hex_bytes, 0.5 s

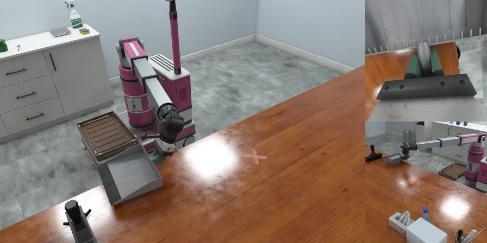R -163 872 973, -44 87 -21, -44 -1 90, 22. Camera 1703, -4 57 82, 100 6 0

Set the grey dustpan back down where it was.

76C4589AA800800800FFF
